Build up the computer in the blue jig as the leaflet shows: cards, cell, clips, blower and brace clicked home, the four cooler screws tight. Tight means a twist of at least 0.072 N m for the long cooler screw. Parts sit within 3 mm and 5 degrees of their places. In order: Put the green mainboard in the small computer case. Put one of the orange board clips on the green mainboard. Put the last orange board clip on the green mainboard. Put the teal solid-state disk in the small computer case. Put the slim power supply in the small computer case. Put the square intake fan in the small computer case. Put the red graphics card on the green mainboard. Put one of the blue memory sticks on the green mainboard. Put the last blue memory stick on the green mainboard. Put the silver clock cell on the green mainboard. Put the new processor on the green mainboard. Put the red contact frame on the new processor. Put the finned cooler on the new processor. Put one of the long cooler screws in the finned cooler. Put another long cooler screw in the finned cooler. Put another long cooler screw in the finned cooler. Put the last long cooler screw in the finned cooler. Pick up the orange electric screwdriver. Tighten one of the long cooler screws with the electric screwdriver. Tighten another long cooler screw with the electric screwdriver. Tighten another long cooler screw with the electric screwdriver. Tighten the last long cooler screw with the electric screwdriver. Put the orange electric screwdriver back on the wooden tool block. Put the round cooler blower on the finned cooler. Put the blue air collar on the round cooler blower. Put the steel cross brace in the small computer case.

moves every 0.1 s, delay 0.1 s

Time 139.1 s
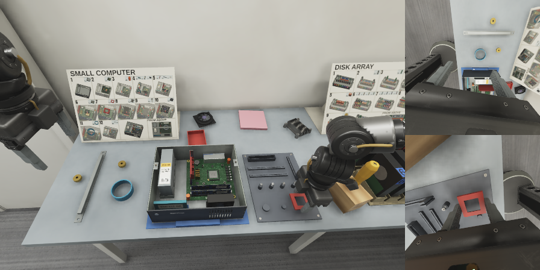C547 R580650322500600500502500400053e630549309 L419585322500600500519500598087e372501284 E497547

R460469515e467477526
R458471516e465478525
R457473517e463480523
R456475517e461482521
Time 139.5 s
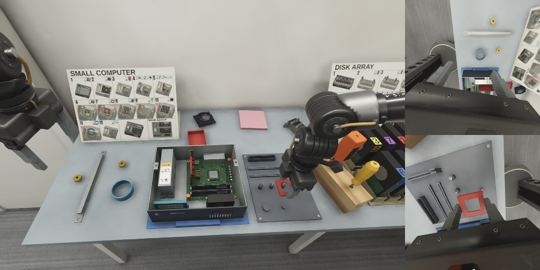C547 R566639328500600500503500400053e619543317 L419585322500600500519500598087e373501284 E497547

R455478517500499500500e458484520
R453482518e457487518
R452487518e455491516
R451491519e454495514
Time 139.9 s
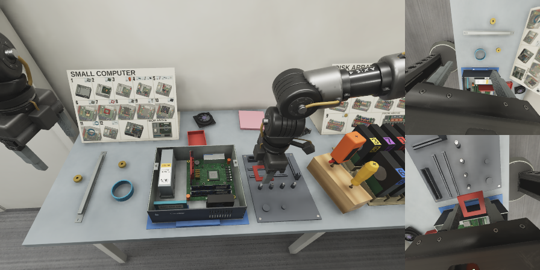C547 R547630335500600500503500400053e601536326 L419586322500600500519500598087e373501284 E497547

R451496519e453499512
R452502518e453504510
R458512516e458511508
R463521514e461516506
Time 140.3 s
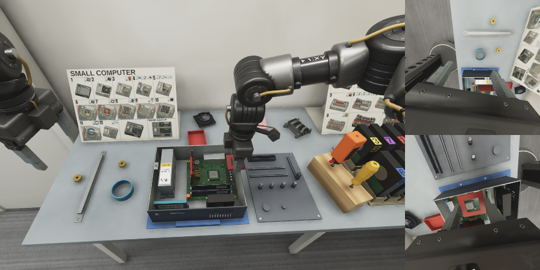C547 R526628343500600499503499400053e581535331 L419585322500600500519500598087e373501284 E497547

R472533511e467523504
R481540508
R491542504
R497537501
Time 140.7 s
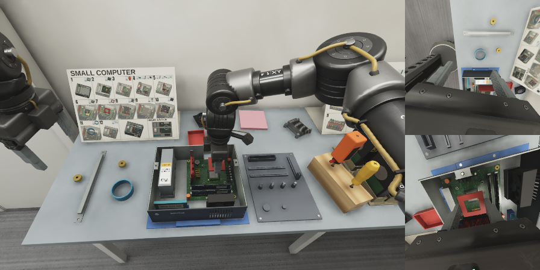C547 R513640348500600499503499400053e566544333 L419585322500600500519500598087e373501284 E497547

R500525500
R500513500
R500505500
hold
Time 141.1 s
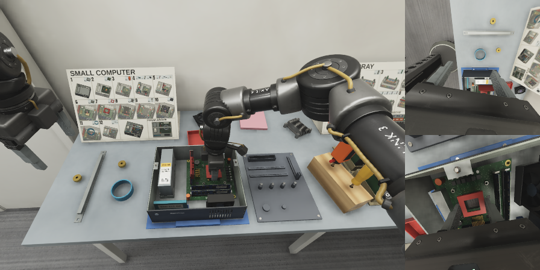C547 R512651349500600500503500400053e563553333 L419585322500600500519500598087e373501284 E497547

hold
hold
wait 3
R500502499
R500505499
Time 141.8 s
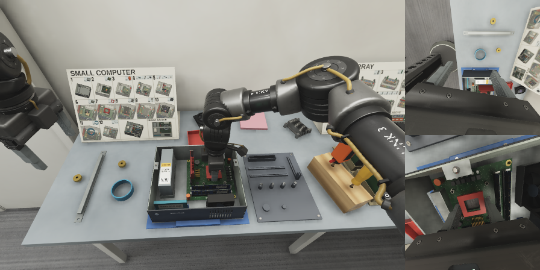C547 R512652349500600500503500400053e563553333 L419585322500600500519500598087e373501284 E497547

R500508499
R501508499
R501507499
R500506500
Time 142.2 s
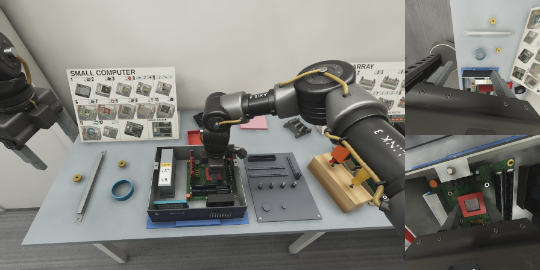C547 R512655348500600500504500400053e563555333 L419585322500600500519500598087e373501284 E497547

hold
hold
hold
R500502501
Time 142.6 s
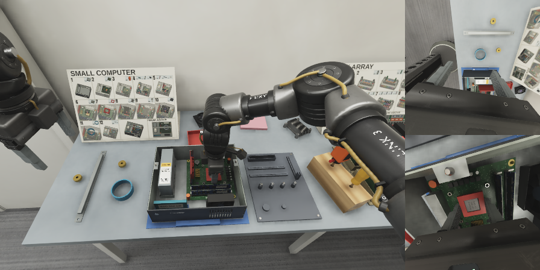C547 R512655349500600500503500400053e563556333 L419585322500600500519500598087e373501285 E497547

R500501502
hold
R499499500
R499499499
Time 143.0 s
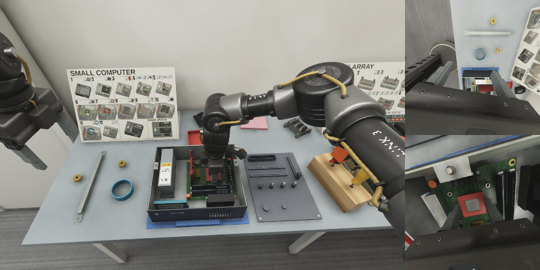C547 R512655348500600499504499400053e563556333 L419585322500600500519500598087e373501284 E497547

R499499498
R500500498
R501500498
R502500499
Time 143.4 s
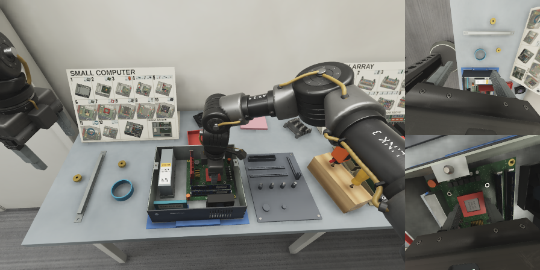C547 R512655348500600500504500400053e563556333 L419585322500600500519500598087e373501284 E497547

R503500500
R502500501
R501500502
hold
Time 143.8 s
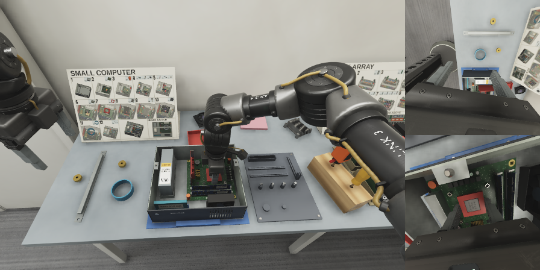C547 R513655348500600500504500400053e563556333 L419585322500600500519500598087e373501284 E497547

R499500502
hold
R498500500
R499500500
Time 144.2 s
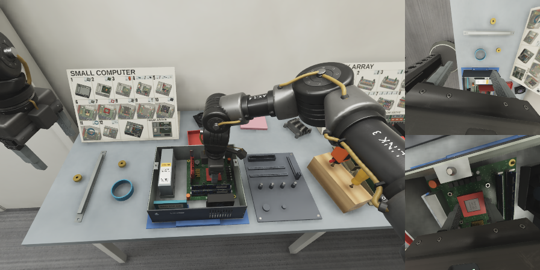C547 R512655349500600500504500400053e562556333 L419585322500600500519500598087e373501284 E497547

R500501499
hold
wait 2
R500500500500500500510
R500500500500500500506
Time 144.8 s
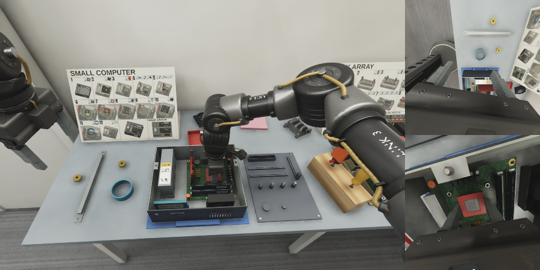C547 R512656348500600500503500400053e563556333 L419585322500600500519500598087e373501284 E497547

hold
hold
hold
hold
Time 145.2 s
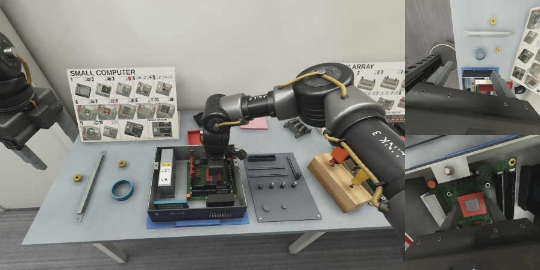C547 R512656348500600500503500400059e563556333 L419585322500600500519500598087e373501284 E497547

R501499500
R501496500
R500491500
R500479500
R502467500500501500505e506475501
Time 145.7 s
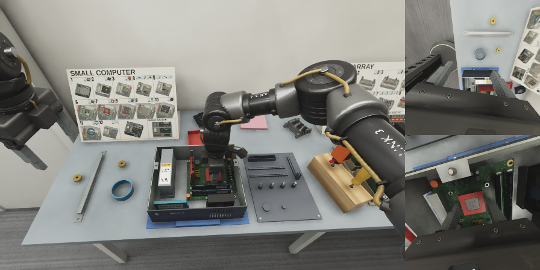C547 R512653348500600500504500400059e563555333 L419585322500600500519500598087e373501284 E497547

R507458501500504500500e513468501
R514455502500509500500e518468499
R525460504499515500500e526470497
R534466506499520500500e532469495
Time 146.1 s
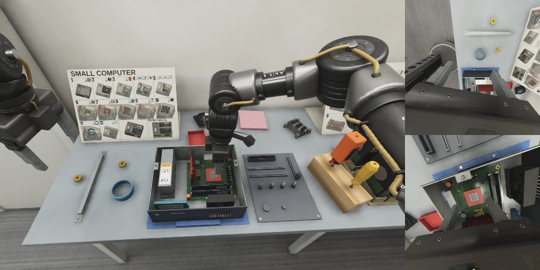C547 R518634349500600500491500400064e572540333 L419585322500600500519500598087e373501284 E497547

R543478507500525500500e537479494
R548487508500529500500e544489492
R552498509499532500500
R553505509499532500500
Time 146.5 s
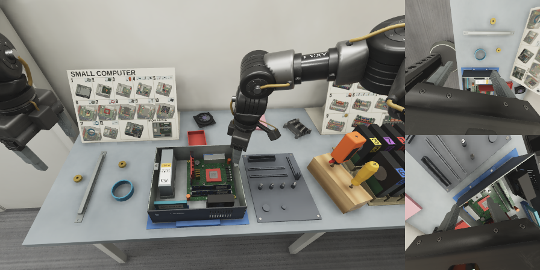C547 R535627352500600500457500410064e584534330 L419586322500600500519500598087e373501284 E497547

R551513509500531500500
R549519508500530500500
R547523508500529499500e532515489
R545525508500527499500e526517490
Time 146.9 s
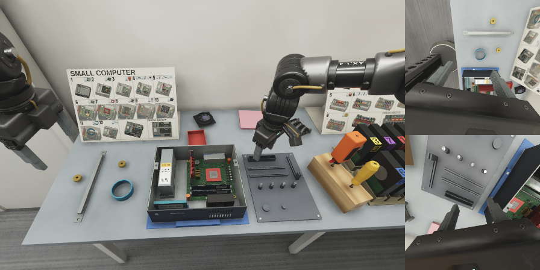C547 R557633356499600500421499438064e602540326 L419585322500600500519500598087e372501284 E497547

R538523507500523500500e523516490
R530518505500519500500e517513492
R519511503500512500500e511508495
R509504502501506500500
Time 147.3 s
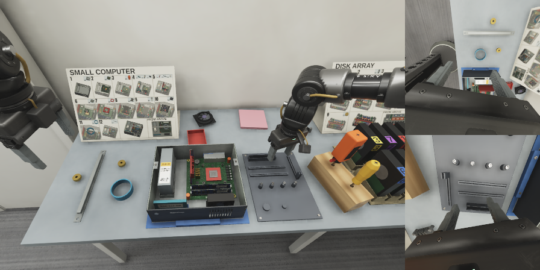C547 R572642358499600499405499468064e612546321 L419585322500600500519500598087e372501284 E497547

R503503500
hold
hold
hold
B501500500
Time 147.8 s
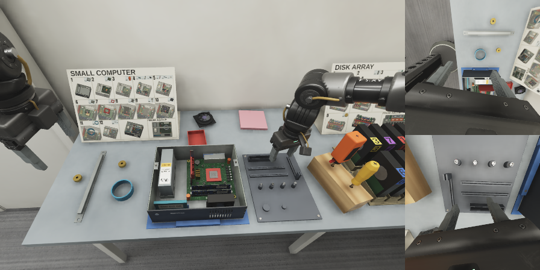C547 R573643358499600500405500470064e613547321 L419585322500600500519500598087e373501284 E497547

B510500500
B524500500
B539500500
B547500500
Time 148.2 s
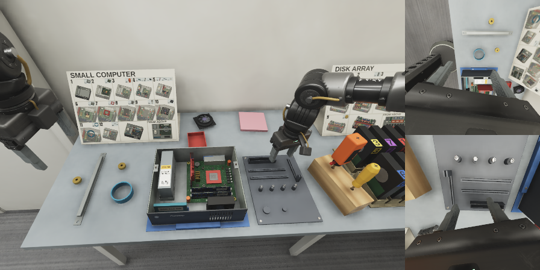C546 R573643359499600501405500469064e613547323 L419585322500600501519499598087e372501287 E497547

B548500500
B540500500
R500497496 B526500500
B509500503
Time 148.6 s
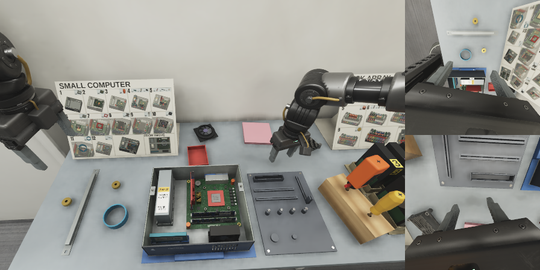C547 R573644357499600500405499470064e613547318 L419586321500600499519501598087e373501282 E497547

B500500516
B498500533
R498498499 L498499497 B499500545
B500500543
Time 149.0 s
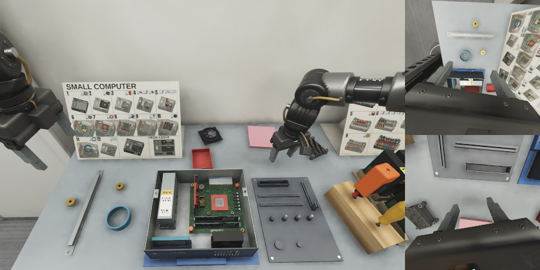C547 R573643359499600501405499469064e612547322 L419585322500600500519500598087e372501285 E497547

R498502504 B501500529
hold
R504499497500500500500
hold
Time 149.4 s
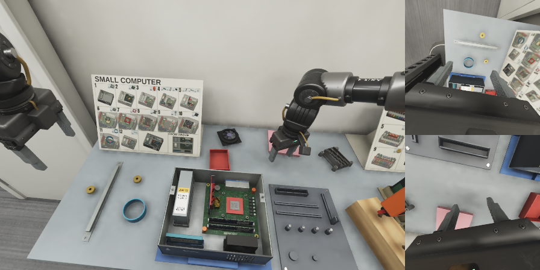C547 R573643358500600500405500469064e614547320 L420586322500600500519500598087e374501283 E497547

hold
hold
hold
L500500500
